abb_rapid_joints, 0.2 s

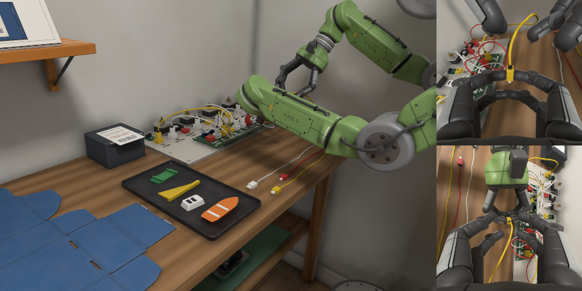R joints -8 -50 92 81 67 -118 46, 445 -34 166, 32 49 -81, 91 8 41, 37, tips 19 -31 147, 18 23 146, -18 21 146, -18 -18 147. L joints -1 -34 63 73 86 -96 32, 474 -16 85, 27 -83 -48, -95 -16 -26, 6, tips 19 11 130, 18 -10 131, -18 -7 130, -18 5 130. Torso joints 641. Base. Camera -28 831 416, 60 -69 -41, -75 -66 1
T_ROB_R: MoveAbsJ [-8.0,-50.2,91.9,80.6,66.6,-118.4,46.0], vmax, fine, tool0;
T_ROB_R: g_MoveTo 37.4;
T_ROB_R: Set_thumb [18.8,-30.8,146.5];
T_ROB_R: Set_index [18.4,22.6,146.5];
T_ROB_R: Set_middle [-18.4,21.3,146.4];
T_ROB_R: Set_ring [-18.4,-17.9,146.7];
T_ROB_L: MoveAbsJ [-0.7,-34.1,63.1,73.0,86.2,-95.5,31.8], vmax, fine, tool0;
T_ROB_L: g_MoveTo 5.6;
T_ROB_L: Set_thumb [18.7,11.3,130.4];
T_ROB_L: Set_index [18.4,-10.3,130.6];
T_ROB_L: Set_middle [-18.4,-7.0,129.9];
T_ROB_L: Set_ring [-18.4,4.9,130.2];
Set_torso [641.1];
Set_base [0.0,0.0,0.0];

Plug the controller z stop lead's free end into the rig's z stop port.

T_ROB_R: MoveAbsJ [-8.0,-49.3,89.3,80.5,66.1,-116.2,43.3], vmax, fine, tool0;
T_ROB_R: g_MoveTo 37.9;
T_ROB_R: Set_thumb [18.7,-30.8,146.7];
T_ROB_R: Set_index [18.4,22.9,146.5];
T_ROB_R: Set_middle [-18.4,21.2,146.2];
T_ROB_R: Set_ring [-18.4,-17.8,146.4];
T_ROB_L: MoveAbsJ [-0.8,-34.5,63.7,71.4,86.0,-94.5,30.1], vmax, fine, tool0;
T_ROB_L: g_MoveTo 0.0;
T_ROB_L: Set_thumb [18.7,7.9,128.4];
T_ROB_L: Set_index [18.4,-4.9,127.5];
T_ROB_L: Set_middle [-18.4,-2.9,127.8];
T_ROB_L: Set_ring [-18.4,0.7,127.9];
Set_torso [648.1];
